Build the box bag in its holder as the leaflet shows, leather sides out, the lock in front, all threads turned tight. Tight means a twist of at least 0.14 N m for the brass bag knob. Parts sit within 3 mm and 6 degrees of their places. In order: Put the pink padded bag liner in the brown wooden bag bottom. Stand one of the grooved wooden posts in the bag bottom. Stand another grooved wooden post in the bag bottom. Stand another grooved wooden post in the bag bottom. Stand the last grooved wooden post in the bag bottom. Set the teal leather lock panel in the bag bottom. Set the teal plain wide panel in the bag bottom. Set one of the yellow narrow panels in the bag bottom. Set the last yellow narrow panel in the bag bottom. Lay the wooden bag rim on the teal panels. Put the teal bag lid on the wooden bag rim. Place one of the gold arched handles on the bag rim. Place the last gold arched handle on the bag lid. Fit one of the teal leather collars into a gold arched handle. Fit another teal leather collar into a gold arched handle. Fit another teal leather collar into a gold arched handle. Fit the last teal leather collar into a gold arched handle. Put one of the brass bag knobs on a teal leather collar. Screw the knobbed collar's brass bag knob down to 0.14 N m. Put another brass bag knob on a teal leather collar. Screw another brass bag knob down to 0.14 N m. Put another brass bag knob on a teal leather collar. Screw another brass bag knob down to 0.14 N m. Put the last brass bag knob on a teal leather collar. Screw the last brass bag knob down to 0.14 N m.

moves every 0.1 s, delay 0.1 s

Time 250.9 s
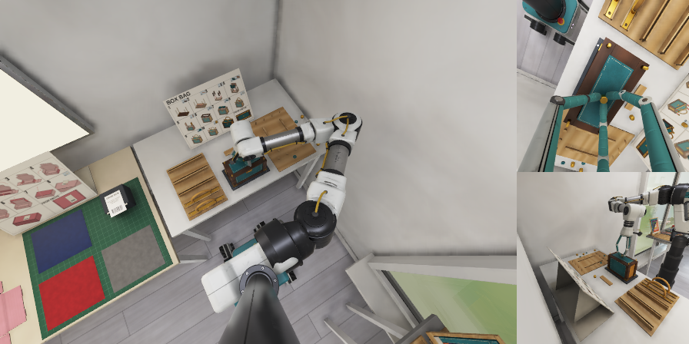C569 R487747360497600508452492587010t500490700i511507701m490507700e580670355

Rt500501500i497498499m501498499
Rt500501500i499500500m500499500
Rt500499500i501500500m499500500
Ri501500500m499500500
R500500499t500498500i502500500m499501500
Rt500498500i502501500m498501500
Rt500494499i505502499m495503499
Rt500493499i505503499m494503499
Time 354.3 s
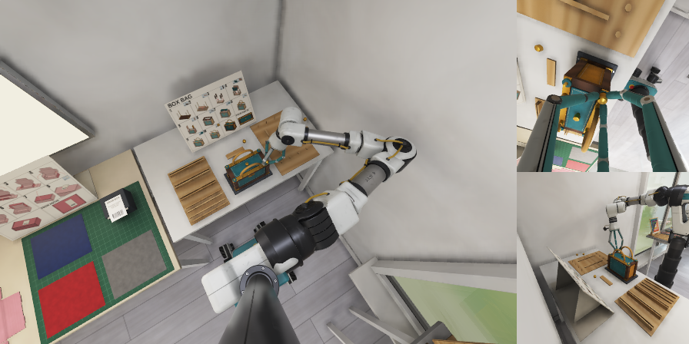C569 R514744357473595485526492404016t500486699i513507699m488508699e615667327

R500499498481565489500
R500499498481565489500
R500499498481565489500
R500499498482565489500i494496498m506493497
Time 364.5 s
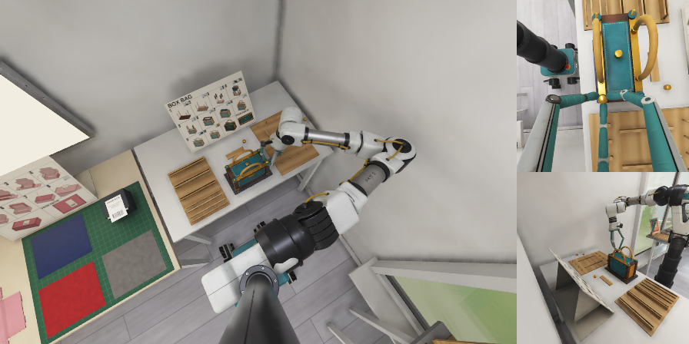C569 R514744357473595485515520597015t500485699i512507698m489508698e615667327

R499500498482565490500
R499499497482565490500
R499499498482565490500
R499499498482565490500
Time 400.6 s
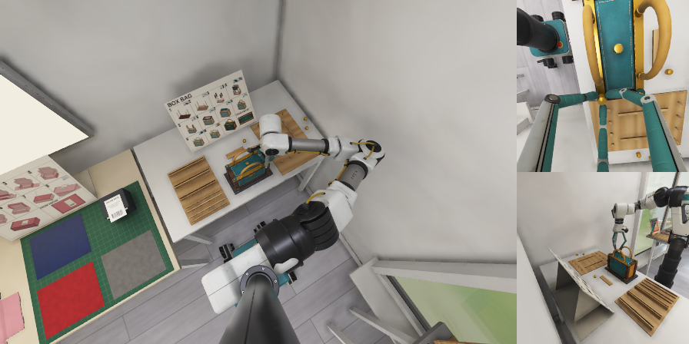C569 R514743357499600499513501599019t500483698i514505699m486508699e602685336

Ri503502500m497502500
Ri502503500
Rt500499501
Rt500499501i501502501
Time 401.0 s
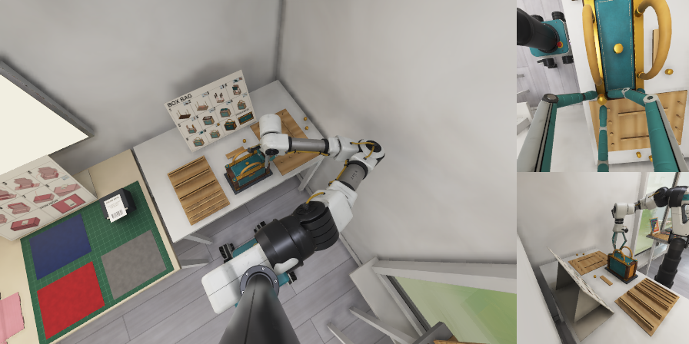C569 R514743357499600499513501599026t500481699i517509699m483511699e602685336

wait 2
R499486498t500498500i502501500m498500500
R501475500501499500500
R508472509501496500500t500498500i501501500
R518481519500492499500
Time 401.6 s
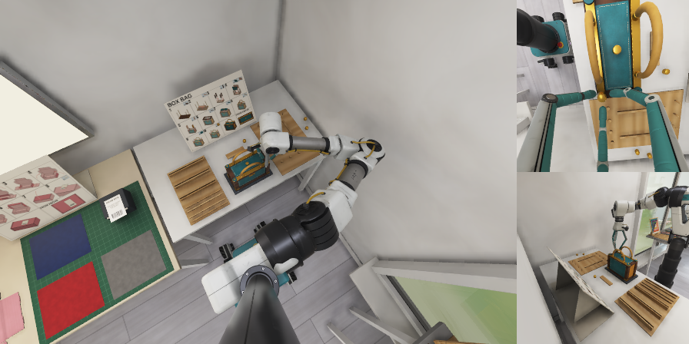C569 R514739357499600500512501599031t500478700i519511700m481511699e602684336

R528497532500489500500
R535511539500488500500
R539520544500488500500
R541523545501488500500
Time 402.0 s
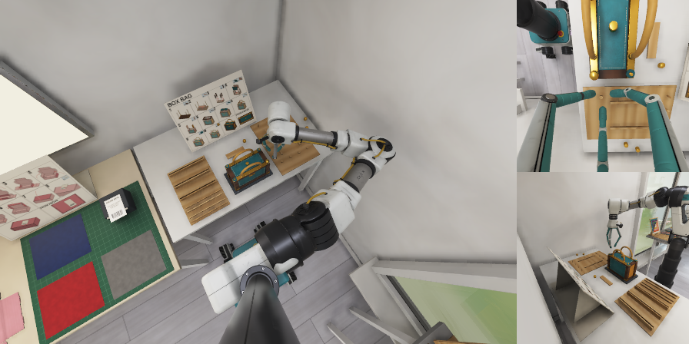C569 R523738368499600499500501600032t500477700i519511700m481511699e607677334

R541523546501488500500
R541523546501488500500
R541522546501488499500
R540523545501488499500
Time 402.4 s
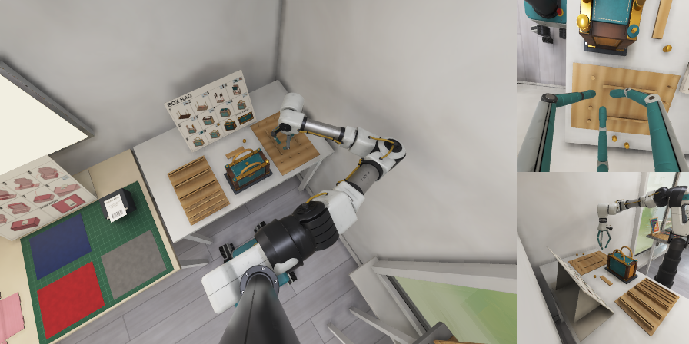C569 R537747384499600499486501599032t500477700i519511700m481511699e611673330

R540523545501488500500
R540523545501488500500
R541523546501488500500
R541523546502488500500
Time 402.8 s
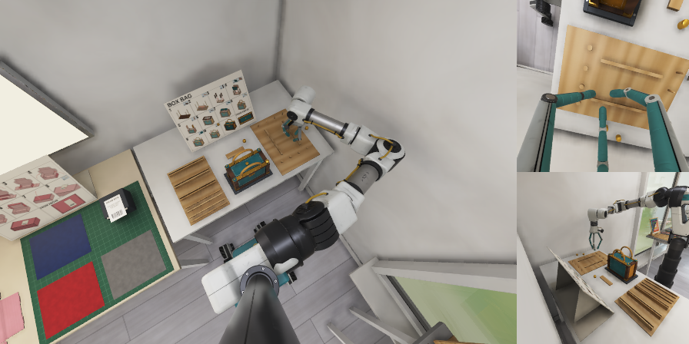C569 R551755399499600499473501596032t500477700i519511700m481511699e611673330

R540522545502488499500
R540522544502488499500
R537520540501489499500
R533518536501490499500
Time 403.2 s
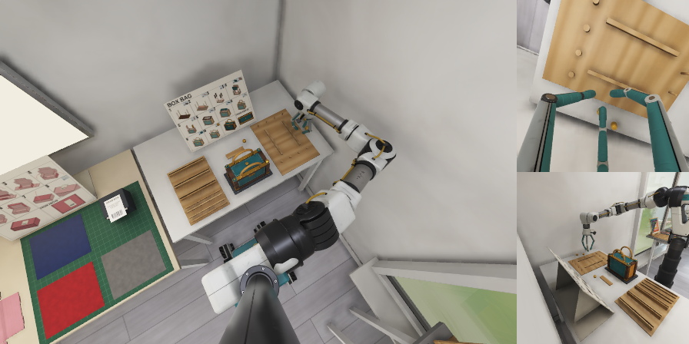C569 R564763415499600499460500592032t500477700i519511700m481511699e607679332

R526514529501492500500
R520511522501494500500
R512506513
R506502506501498499500
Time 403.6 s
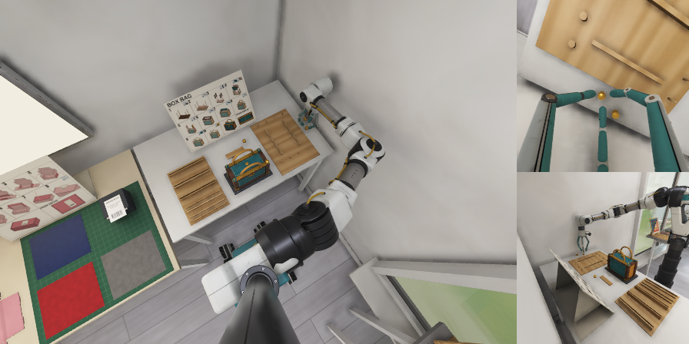C569 R573768424499600499452500587032t500477700i519511700m481511699e601684336

R501499500
hold
R499498498
hold
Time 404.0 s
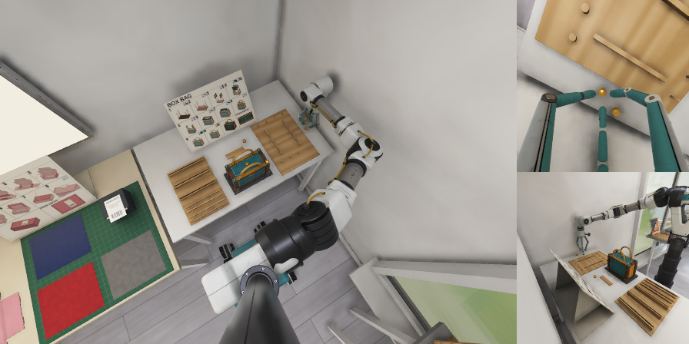C569 R574769426500600500451500587032t500477700i519511700m481511699e600684337

R499504498
R500515498501500500500
R500524497
R501525497
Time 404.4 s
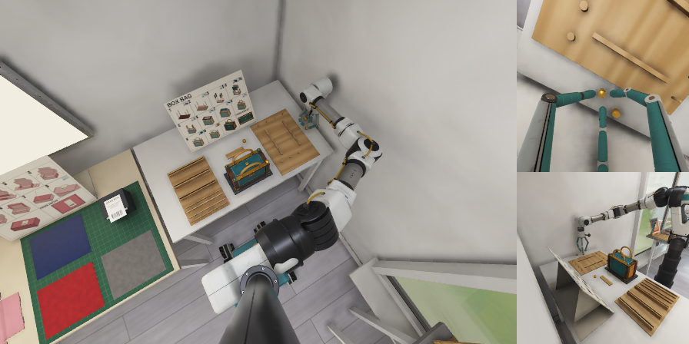C569 R574771426500600500451500587032t500477700i519511700m481511699e599685337

R500518498
R500509499
hold
hold
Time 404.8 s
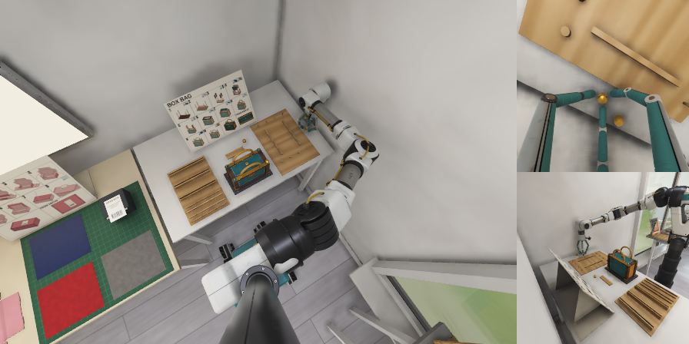C569 R574778425500600500451500587032t500477700i519511700m481511699e598688337

hold
R499498498t500503500i497499500m502499500
Rt500509500i492496500m507496500
Rt500501500i498499500m501499500
Rt500506498i493496497m507496498
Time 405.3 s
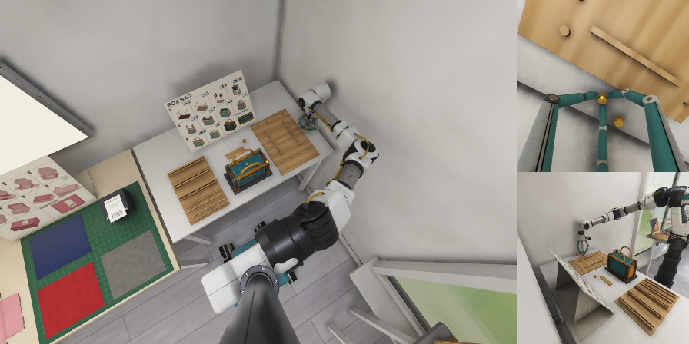C569 R574778426500600501451499587021t500484700i514508700m485508699e598688337

Rt500503500i498498500m502499500
Ri497498501m503499501
Rt500500499i498499500m502499500
Rt500504498i493496497m508496497
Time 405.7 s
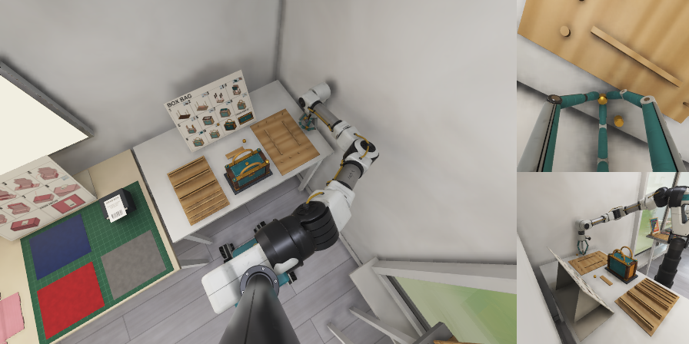C569 R574778426500600501451499587017t500485700i512507700m487508700e598688337

Rt500509496i488494494m512493494
Rm512493495
hold
Rt500507498
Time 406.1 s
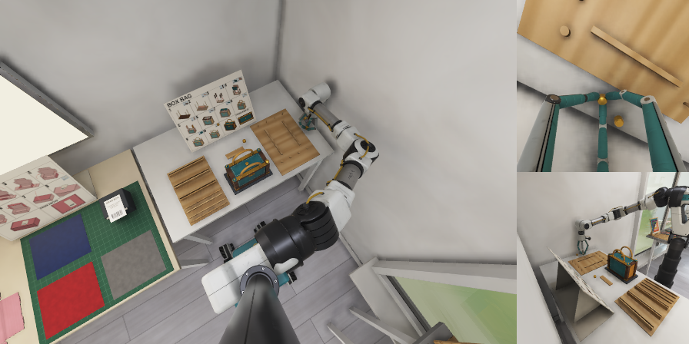C569 R574778426500600501451499587014t500486698i511506698m488507699e598688337

hold
Ri489495496
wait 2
R500489498500498500500
R498481497500496500500
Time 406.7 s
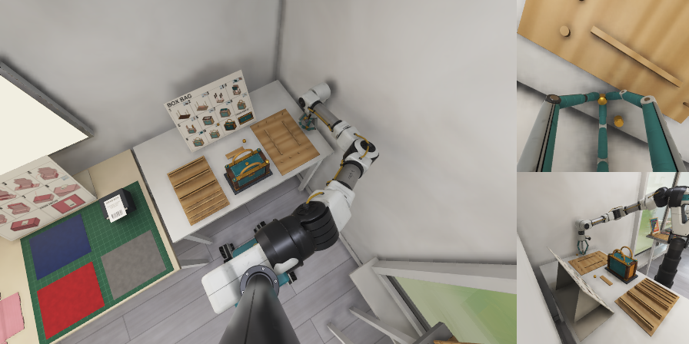C569 R574778425500600501451499587014t500486698i511506698m488507699e598688337

R491475493500490500500
R482477487500484500500
R472480480500479500500e509489497
R465484475500477500500
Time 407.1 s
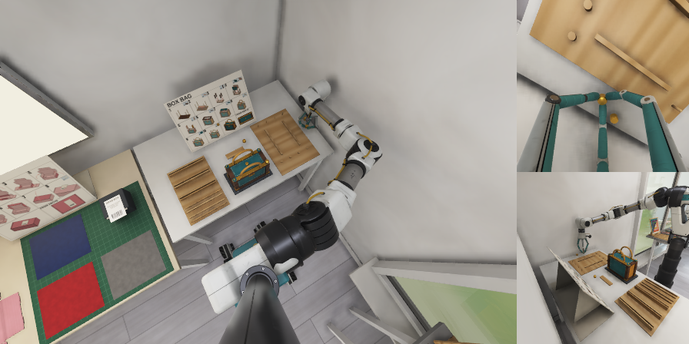C569 R572772424500600501443499582014t500486698i511506698m488507699e600685336

R461483472500477500500
R460481472500477500500
R460479472500477500500
R461477472499477500500
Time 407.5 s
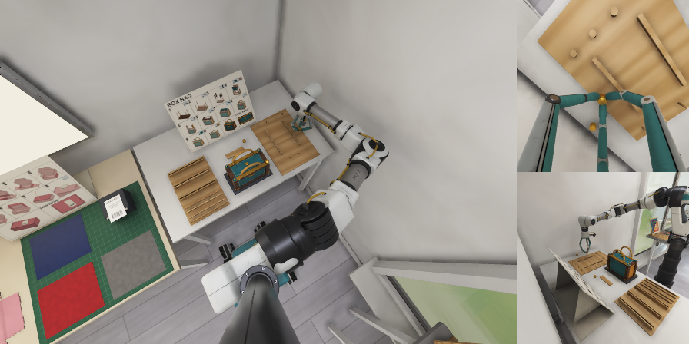C569 R560767416500600501423499564014t500486698i511506698m488507699e603682334

R460477472499477500500
R461477473499477500500i488496496m512492495
R460477473499476501500
R461477473500476501500
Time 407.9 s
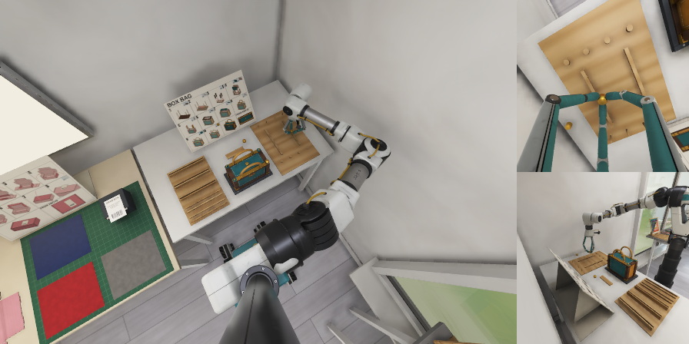C569 R547760407500600501409500541014t500486698i511506698m488507699e604681335

R460477473500477501500
R461478473500477500500
R460477473499477500500
R461477473499477500500
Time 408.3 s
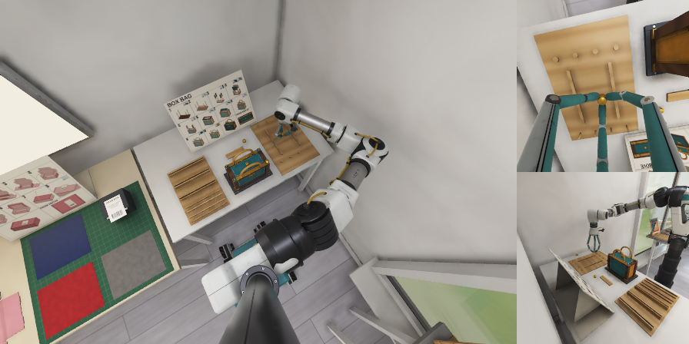C569 R534753399499600501401499515014t500486698i510507698m487506699e602681336

R460477473499477500500
R461477473500477500500
R460478473500476500500
R461478472500476500500
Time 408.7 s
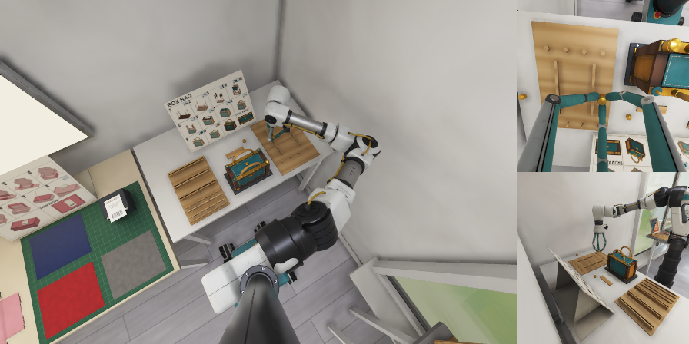C569 R521745391499600500401499489014t500486698i510507698m487506699e597683340

R461480473500477500500
R463484474500479500500i490495496m513494495e479504513
R467489477500482500500e482499512
R474494481499486500500e487493510
